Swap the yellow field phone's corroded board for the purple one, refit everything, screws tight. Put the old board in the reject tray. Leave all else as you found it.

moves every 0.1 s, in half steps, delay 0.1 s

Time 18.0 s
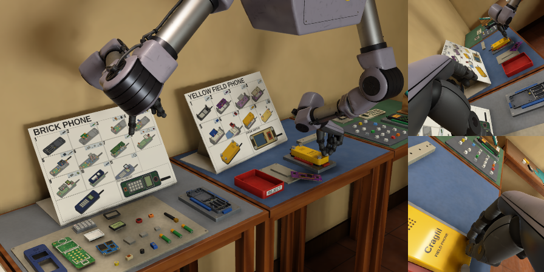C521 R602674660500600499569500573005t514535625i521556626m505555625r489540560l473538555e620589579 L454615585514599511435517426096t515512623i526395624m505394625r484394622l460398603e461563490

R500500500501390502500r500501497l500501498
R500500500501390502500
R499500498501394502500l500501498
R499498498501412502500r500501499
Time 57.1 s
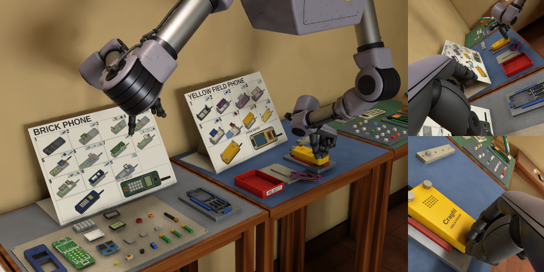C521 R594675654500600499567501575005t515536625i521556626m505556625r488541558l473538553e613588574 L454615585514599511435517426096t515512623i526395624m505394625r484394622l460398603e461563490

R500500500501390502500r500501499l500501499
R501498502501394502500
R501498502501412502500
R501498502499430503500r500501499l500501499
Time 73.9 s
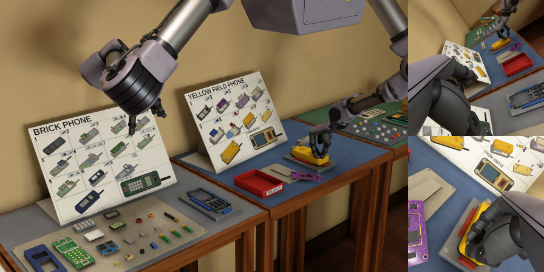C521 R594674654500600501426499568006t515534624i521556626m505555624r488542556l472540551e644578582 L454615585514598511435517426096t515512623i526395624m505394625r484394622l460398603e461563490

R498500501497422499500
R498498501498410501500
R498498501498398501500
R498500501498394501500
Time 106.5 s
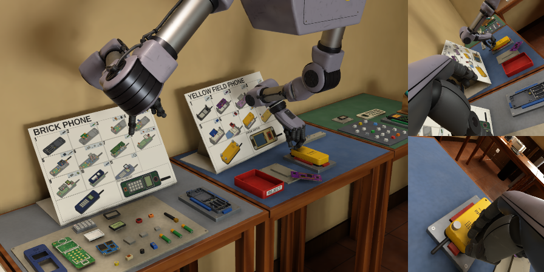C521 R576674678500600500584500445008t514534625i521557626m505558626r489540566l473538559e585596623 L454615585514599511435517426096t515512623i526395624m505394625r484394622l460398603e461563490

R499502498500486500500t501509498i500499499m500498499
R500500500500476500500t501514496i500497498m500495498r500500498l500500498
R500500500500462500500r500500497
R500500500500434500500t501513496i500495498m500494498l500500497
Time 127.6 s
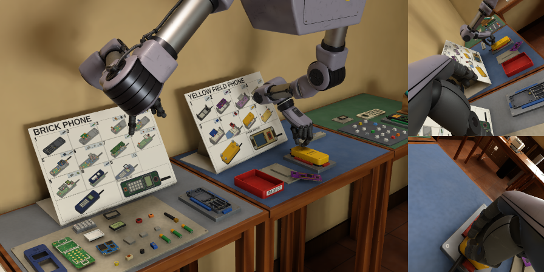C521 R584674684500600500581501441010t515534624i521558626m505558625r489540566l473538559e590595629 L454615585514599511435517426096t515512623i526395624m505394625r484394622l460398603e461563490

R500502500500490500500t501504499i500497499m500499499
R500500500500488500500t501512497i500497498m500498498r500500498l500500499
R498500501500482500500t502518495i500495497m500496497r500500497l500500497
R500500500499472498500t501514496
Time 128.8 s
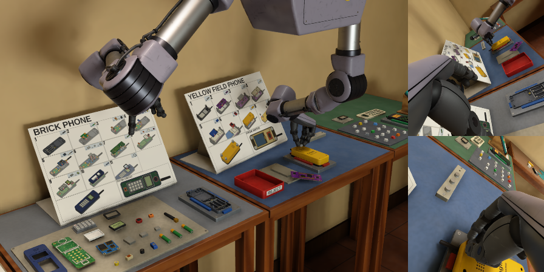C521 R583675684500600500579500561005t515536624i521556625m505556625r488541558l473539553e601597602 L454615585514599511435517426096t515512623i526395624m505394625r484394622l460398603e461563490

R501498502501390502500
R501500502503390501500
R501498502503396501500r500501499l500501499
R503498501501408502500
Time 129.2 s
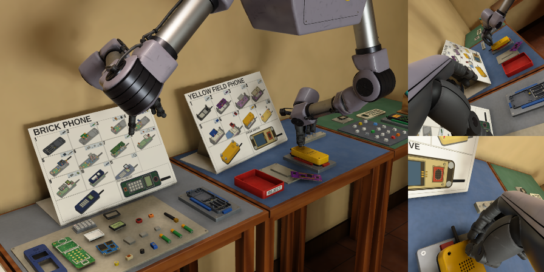C521 R583675683501600500498500600005t515536624i521555625m505556624r488542557l472540551e622593595 L454615585514598511435517426096t515512623i526395624m505394625r484394622l460398603e461563490

R501498502501416502500
R502498504501418502500
R502498504500418500500
R502498504500416500500
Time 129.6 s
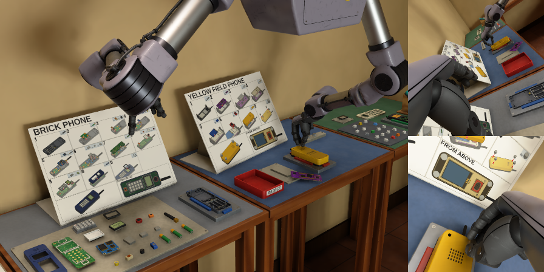C521 R583675683500600500446500584005t515536624i521555625m505556624r488542556l472540551e630590599 L454615585514598511435517426096t515512623i526395624m505394625r484394622l460398603e461563490

R499498503498410501500
R499498503498406501500
R499498503498400501500
R500498504498392501500
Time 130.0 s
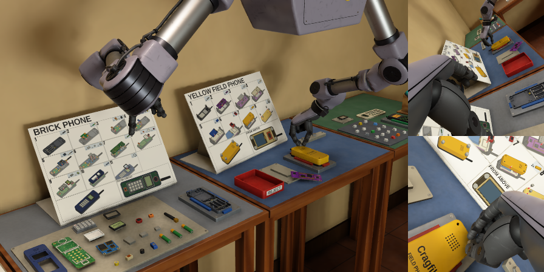C521 R584675683501600501403501524005t515536624i521556625m505556624r488542556l472540551e639586619 L454615585514598511435517426096t515512623i526395624m505394625r484394622l460398603e461563490

R500498504496388502500
R499498503496386502500
R497498503498388501500
R497498503498390501500
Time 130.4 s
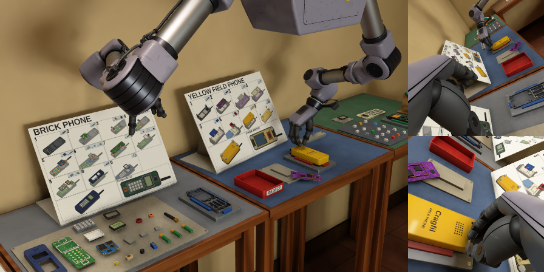C521 R584675683500600501416501445005t515536624i521556625m505556625r488542556l472540551e626589635 L454615585513599511435517426096t515512623i526395624m505394625r484394622l460398603e461563490

R496498502497388499500
R496498502499388498500t499513496m500495498
R498500501499390498500
R498500501499392498500
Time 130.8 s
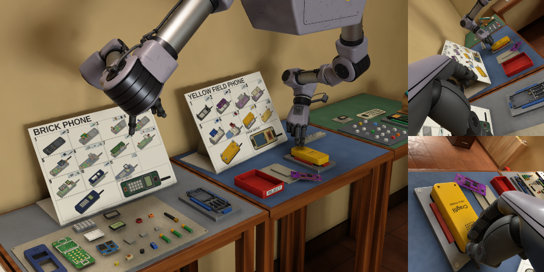C521 R584675683499600501475501403005t515536624i521556625m505556625r488542556l472540551e609591640 L454615585513599511435517426096t515512623i526395624m505394625r484394622l460398603e461563490

R497498499498426496500
R497498499498470496500
hold
hold
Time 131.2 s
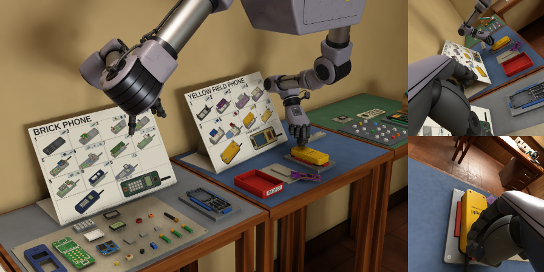C521 R584674683500600500528500404005t514536624i521556625m505557625r488542556l472540551e596593639 L454615585514599511435517426096t515512623i526395624m505394625r484394622l460398603e461563490

hold
R499500498500504500500t500511497i500495499
R499500498500516500500t500505499i500498499m500498499
R500500500500554500500t500499500i500500499m500501500
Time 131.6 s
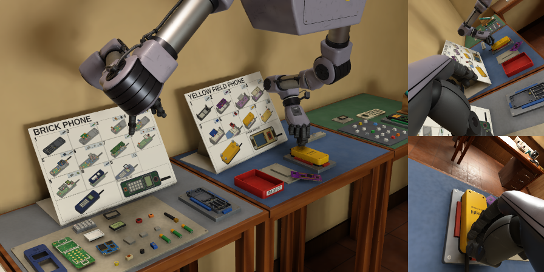C521 R584674683500600501523500403006t514535624i521556625m505557625r488542556l472540551e597593639 L454615585514598511435517426096t515512623i526395624m505394625r484394622l460398603e461563490

R500500500501594502500i500501500
R500498500501612502500i500501500m500501500
R500496500499614503500t500499500i500501500m500501500
R501496502499616503500t500498500i500502500m500502500
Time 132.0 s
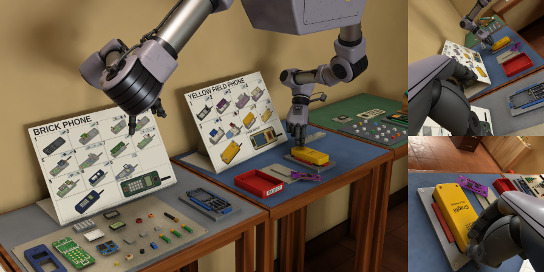C521 R584674683501600501449501414010t514534624i521558625m505559625r488542556l472540551e616590638 L454615585514598511435517426096t515512623i526395624m505394625r484394622l460398603e461563489

R501498502501614502500t500496500i500504500m500504500
R500500500501614502500t500497500
R499500498501614502500t500499500
R500500500501614502500i500502500m500501500r500499503l500499503
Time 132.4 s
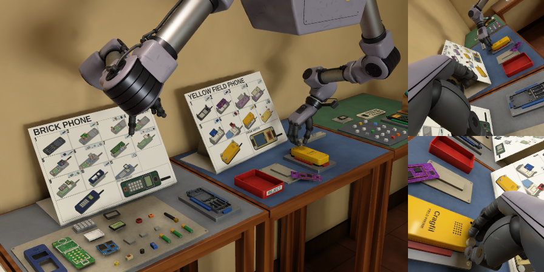C521 R584674683502600499401501483017t514531624i522562625m505562625r488542556l472540551e636586627 L454615585514598511435517426096t515512623i526395624m505394625r484394622l460398603e461563490

R500500500503612501500t501500500m500501500r500499505l500499504
R497500499504606500500t501499500r500499506l500499504
R497498499505594502500r500499506l500499505
R498498501504588500500r500499505
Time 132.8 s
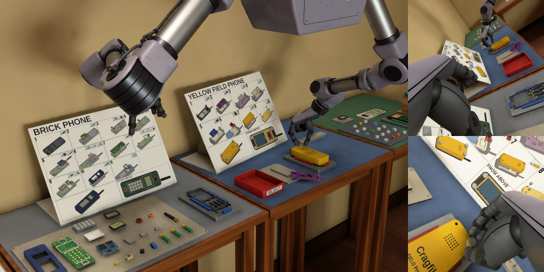C521 R584674683500600499418501558018t515530624i522563625m505563625r489541562l473539555e638587609 L454615585514599511435517426096t515512623i526395624m505394625r484394622l460398603e461563490

R498500501504584498500l500499504
R497500499504586498500l500499502
R498500501504588498500r500500501
R499500503502590499500
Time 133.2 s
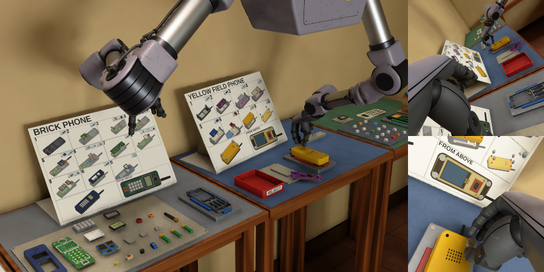C521 R584674683500600499461501592018t515530624i522563625m505563625r489540565l473538559e630590598 L454615585514599511435517426096t515512623i526395624m505394625r484394622l460398603e461563490

R496500502502594499500
R498500501503602497500
R499500503503610497500
R500498504501616497500
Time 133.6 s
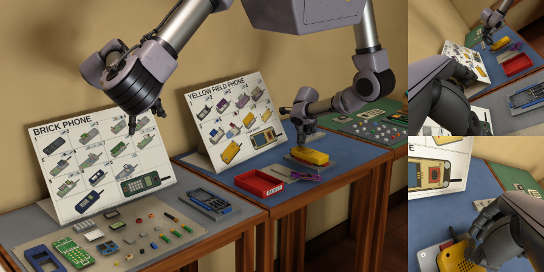C521 R583674683499600499533501594018t515530624i522563625m505563625r489540566l473538559e616594594 L454615585513599511435517426096t515512623i526395624m505394625r484394622l460398603e461563489

R499498503501614497500
R499498503501616497500
R500498500499614498500
R501498502497616497500
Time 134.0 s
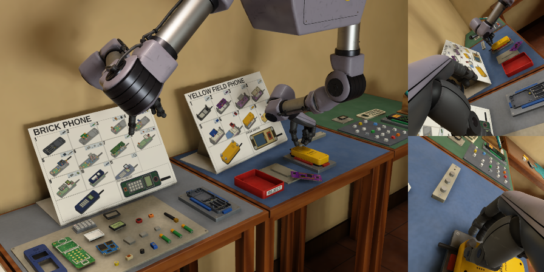C521 R583674684499600501593501536018t515530624i522563625m505563625r489540566l473538559e598598604 L454615585513599511435517426096t515512623i526395624m505394625r484394622l460398603e461563489

R501498502497614497500
R501496502499614498500
R503496501499600498500
R503498501497558499500
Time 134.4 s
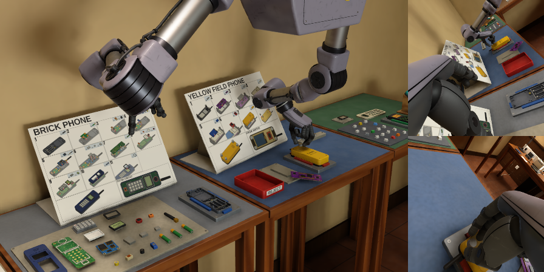C521 R583674684500600502589501454018t515530624i522563625m505563625r489540566l473538559e590596623 L454615585513599511435517426096t515512623i526395624m505394625r484394622l460398603e461563489

R500498500
R499498498497502499500
hold
R501500502t500502500i500498500m500498500
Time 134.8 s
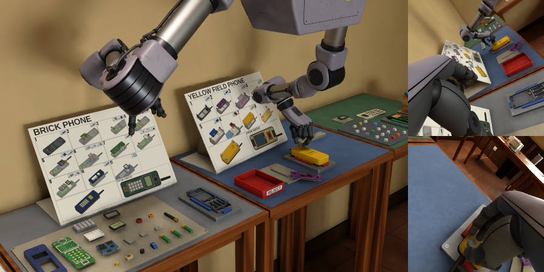C521 R584674684500600500580500440018t515530624i522563625m505563625r489540566l473538559e590595629 L454615585514599511435517426096t515512623i526395624m505394625r484394622l460398603e461563490

R500502500t500504500i500495500m500495500
R500504500t500504500m500495500
Rt500504500i500495500m500495500
R501502497t500504500i500495500m500495500
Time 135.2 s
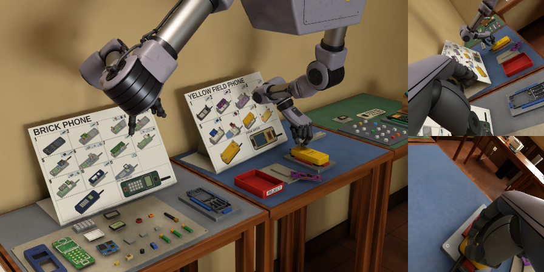C521 R584674684500600500580500440010t515534624i521558625m505559625r489540566l473538559e589595630 L454615585514599511435517426096t515512623i526395624m505394625r484394622l460398603e461563490

R501502497500496500500t500499500i500495500m500497500
R500502500500492500500t500501500i500499500m500499500
R500500500500488500500t500506498i500498499m500498498
R500500500500484500500t501511497i500497498m500496498r500500497l500500498
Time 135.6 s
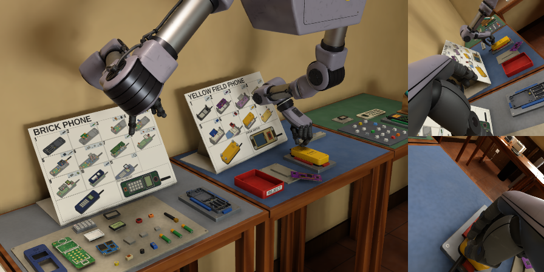C521 R584674684500600500583500445008t515534625i521557626m505557626r489540566l473538559e589595628 L454615585514599511435517426096t515512623i526395624m505394625r484394622l460398603e461563490

R500500500500474500500t501513496i500495498m500495497
R500500500500458500500r500500497l500500497
R500500500500426500500i500494498m500494498r500500497
R500500500500402500500t500510497l500500498
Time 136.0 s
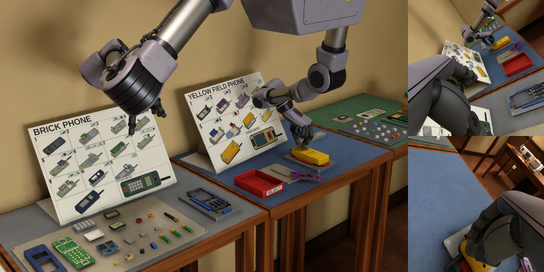C521 R584674684500600500597500477006t516536624i521556625m505557625r489540562l473538556e590597621 L454615585514599511435517426096t515512623i526395624m505394625r484394622l460398603e461563490

R502500499500392500500r500500497l500500498
R500500500502390499500
R500500500502390499500r500501497l500501498
R500500500500388500500
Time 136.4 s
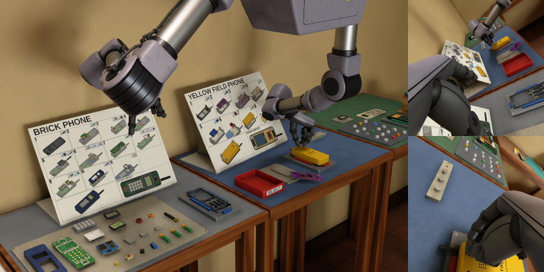C521 R583674684500600499589500546005t516536624i521556625m505556626r489540559l473538554e596598607 L454615585514599511435517426096t515512623i526395624m505394625r484394622l460398603e461563490

R503500501501386502500r500501498l500501498
R503500501501388502500
R501500502501390502500r500501498l500501498
R500500500501394502500
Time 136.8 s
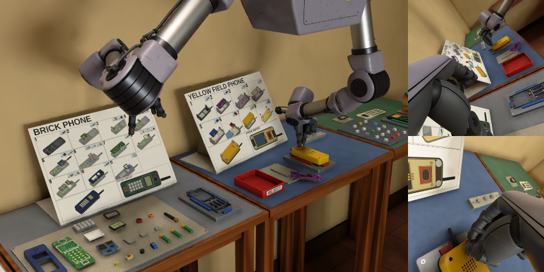C521 R583674684501600499515501599005t516535624i521555625m505556625r488542557l473539552e616594595 L454615585514598511435517426096t515512623i526395624m505394625r484394622l460398603e461563490

R501498502501402502500
R501498502501414502500
R502498504501418502500
R502500504499418503500
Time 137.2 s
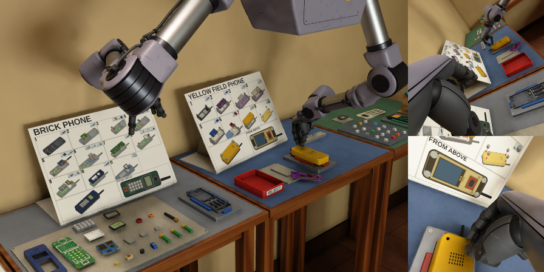C521 R583674683501600500450501586005t516535624i521555625m505555625r488542556l472540551e629590599 L454615585514598511435517426096t515512623i526395624m505394625r484394622l460398603e461563490

R502500504499418503500
R502498504499412503500
R499498503498406501500
R499498503498400501500t498511497i500496499m500496498r500501500l500501500
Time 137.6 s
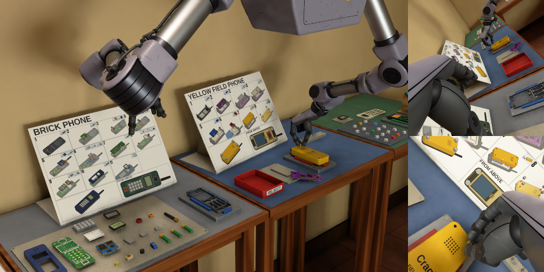C521 R583674683502600500408501538005t516535624i521555625m505555625r488542556l472540551e639586613 L454615585514598511435517426096t515512623i526395624m505394625r484394622l460398603e461563490

R499498503499394503500
R500498504499392503500
R500498504496388502500
R497500503496386500500
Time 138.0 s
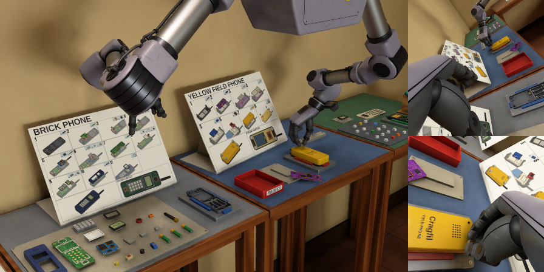C521 R584674683501600501408501460005t516536624i521556625m505556625r488543556l472540551e632587631 L454615585513599511435517426096t515512623i526395624m505394625r484394622l460398603e461563489

R497500503497386499500
R496500502498388501500
R496500502497390499500
R496500502497390499500
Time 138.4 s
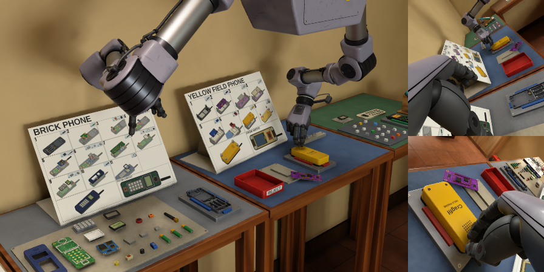C521 R584674683500600501469501405005t515536624i521556626m505556625r488543556l472540551e610591640 L454615585513599511435517426096t515512623i526395624m505394625r484394622l460398603e461563490

R496500502499390498500
R496500500499414498500
R495500498498458496500
R497500499
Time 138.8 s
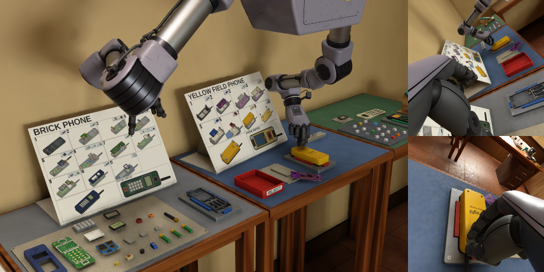C521 R584674683500600500527500404005t515536624i521556626m505556626r488543556l472540551e598592639 L454615585513599511435517426096t515512623i526395624m505394625r484394622l460398603e461563490

hold
hold
R499500498500504500500t499505498i500497499m500497499
R499500498500516500500t500501500i500499500m500499500
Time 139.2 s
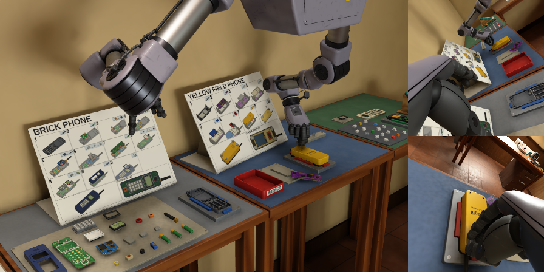C521 R584674683501600500527500404006t515536624i521556626m505557626r488543556l472540551e596593639 L454615585514598511435517426096t515512623i526395624m505394625r484394622l460398603e461563490

R500500500501554502500t500499500i500501500m500501500
R500500500501594502500
R501498502500610500500t500500499i500501500m500501500
R501496502498614501500t500499500i500501500m500501500
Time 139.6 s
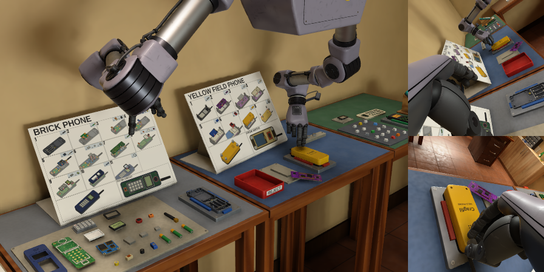C521 R584674683501600501479501402009t515534625i521558626m505558626r488543556l472540551e605592640 L454615585514598511435517426096t515512623i526395624m505394625r484394622l460398603e461563489

R501496502499616503500t500496500i501505499m500505499
R501498502501616502500t500495500i501507499m500506499r500498504l500498504
R500498500501614502500t500497500r500499505l501497505
R499500498501618502500i500502500m500502500r500499505l501498506
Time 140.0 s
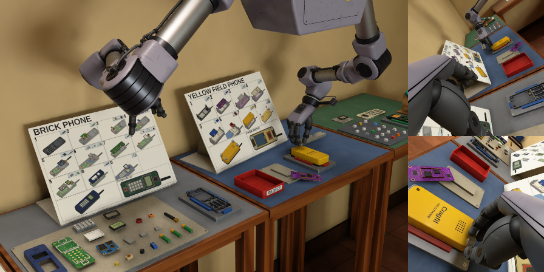C521 R584674684502600500412501452018t515530624i522564625m505563625r488542558l473539553e626588635 L454615585514598511435517426096t515512623i526395624m505394625r484394622l460398603e461563490

R501500497503614501500r500499506l500499504
R499500498503612501500m500499500l500500503
R497500499503606501500i500499500r500499504l500500502
R498498501504594500500r500499502
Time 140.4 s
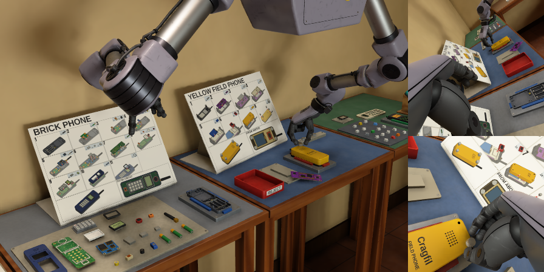C521 R584674683501600498406502534019t515530624i522564625m505564625r489541564l473538558e640585618 L454615585514598511435517426096t515512623i526395624m505394625r484394622l460398603e461563490

R498498501504590500500
R498500501504588500500
R498500501504586498500
R496500502504586498500
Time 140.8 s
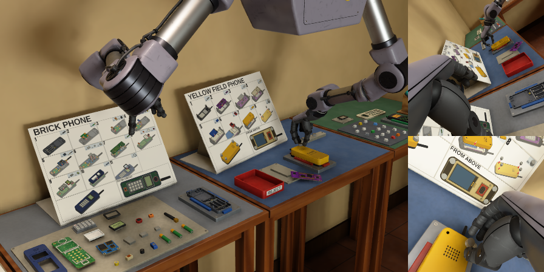C521 R584674683500600499455501589019t515530624i522564625m505563625r489540566l473538559e630590598 L454615585514599511435517426096t515512623i526395624m505394625r484394622l460398603e461563490

R498500501501590497500
R498500501501596497500
R499500503503606497500
R499500503503610497500
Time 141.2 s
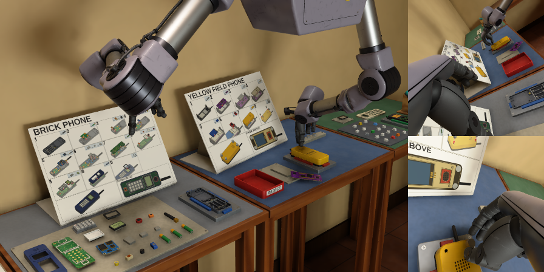C521 R583674683499600499525501597019t515530624i522564625m505563625r489540566l473538559e615594594 L454615585513599511435517426096t515512623i526395624m505394625r484394622l460398603e461563489

R499498503501614497500
R499498503501612497500
R501498502501616497500
R501498502498616496500
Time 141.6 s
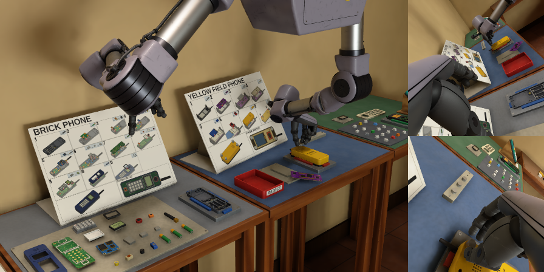C521 R583674684499600500584501554019t515530624i522564625m505563625r489540566l473538559e602597601 L454615585513599511435517426096t515512623i526395624m505394625r484394622l460398603e461563489

R501498502498618496500
R502498504499616498500
R501498502497616499500
R503496501497596497500
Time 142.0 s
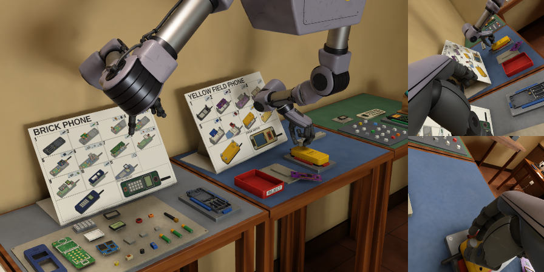C521 R583674684499600501596501471019t515530624i522564625m505563625r489540566l473538559e591597619 L454615585513599511435517426096t515512623i526395624m505394625r484394622l460398603e461563489

R501496502497552497500
R500498500497516499500
hold
hold
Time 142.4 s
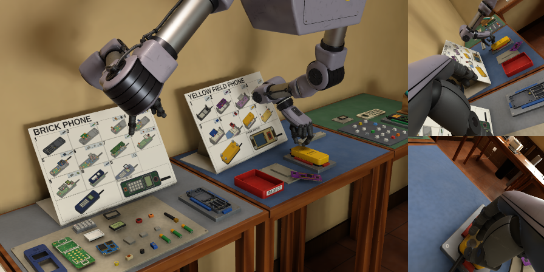C521 R584674684501600500580499440019t515530624i522564625m505563625r489540566l473538559e589595630 L454615585514599511435517426096t515512623i526395624m505394625r484394622l460398603e461563489

R500500500
Rt500501500m500499500
Rt500505500i500496500m500496500
R501502497t500505500m500495500
R501504497t500505500i500496500m500495500
R501506497t500505500i500496500m500495500
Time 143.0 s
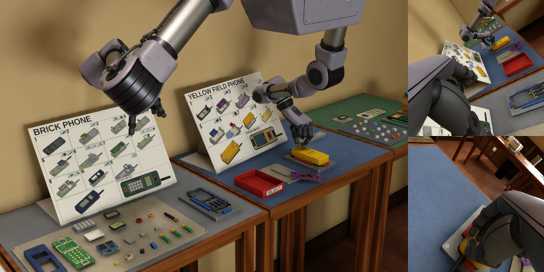C521 R584674684501600500580499440012t515533624i522561625m505560625r489540566l473538559e589595630 L454615585514599511435517426096t515512623i526395624m505394625r484394622l460398603e461563490

R501504497500496500500t500500499i500496500m500495500
R501502497500492500500t500499500i500496500m500500499
R502500499500490500500i500495500m500501499
R500500500500488500500t500505499i500500499m500498499
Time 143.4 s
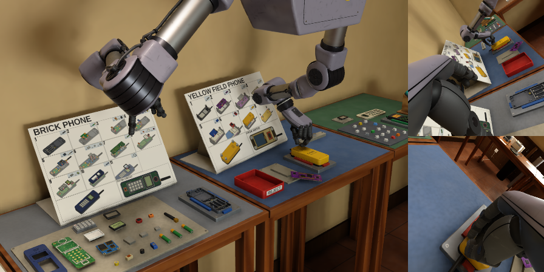C521 R584674683500600500582499443009t515533625i521557625m505557625r489540566l473538559e589595628 L454615585514599511435517426096t515512623i526395624m505394625r484394622l460398603e461563490

R500500500500478500500t501510497i500499499m500495499r500500499l500500499
R500500500500466500500r500500497l500500497
R500500500500440500500i500497499
R500500500500410500500t500509497i500496498m500495498r500500497
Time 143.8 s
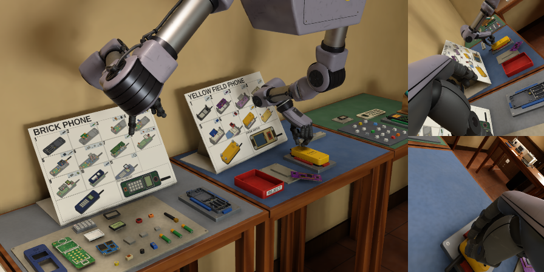C521 R584674684500600499593500462007t516535624i521557625m505556625r489540564l473538557e590597623 L454615585514599511435517426096t515512623i526395624m505394625r484394622l460398603e461563490

R500500500500392500500t500510497i500495498r500500497l500500498
R500500500501388502500t499511497m500495498l500500498
R500500500503390501500i500495499m500494498r500500497l500500498
R500500500503390501500r500501497l500501498
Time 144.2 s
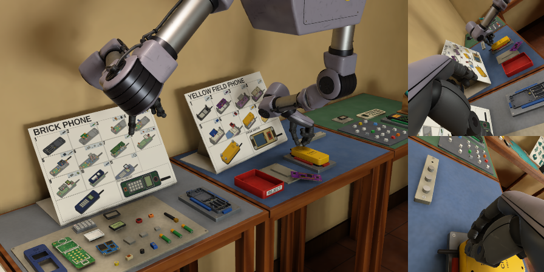C521 R584674684500600499592501540006t516535624i521557625m505556625r489540561l473538555e598598604 L454615585514599511435517426096t515512623i526395624m505394625r484394622l460398603e461563490

R500500500500390500500l500501498
R501500502501388502500
R500500500501390502500m500495497r500501498l500501498
R502500499501390502500
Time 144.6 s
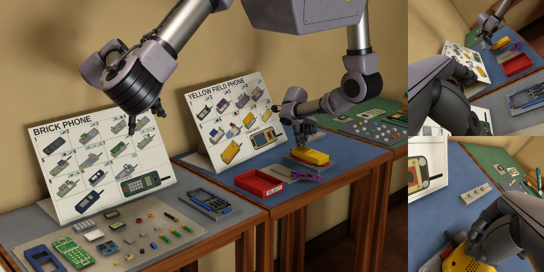C521 R583674684501600499534501594006t516535624i521556625m505555625r488541558l473539553e614595595 L454615585514598511435517426096t515512623i526395624m505394625r484394622l460398603e461563490

R500500500501396502500
R501498502502406504500r500501499l500501499
R501498502499414503500
R503498501499414503500
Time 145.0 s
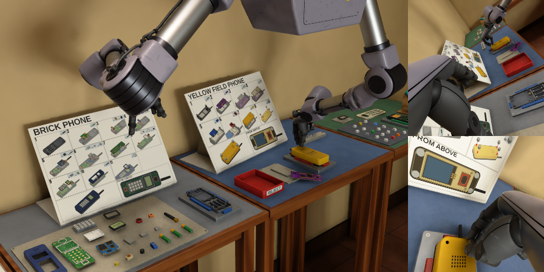C521 R583674683501600500461501592006t516535624i521556625m505555625r488542556l472540551e629591598 L454615585514598511435517426096t515512623i526395624m505394625r484394622l460398603e461563490

R501500502499418503500
R501500502498416501500
R501498502498408501500
R501498502499400503500
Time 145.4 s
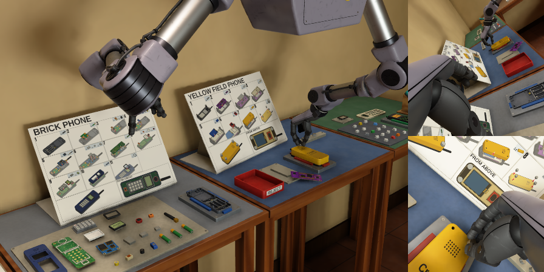C521 R583674683501600500419501559005t516535624i521556625m505555625r488543556l472540551e637588607 L454615585514598511435517426096t515512623i526395624m505394625r484394622l460398603e461563490

R499498503499396503500
R499498503496392502500
R499498503496390502500
R499498503496388502500
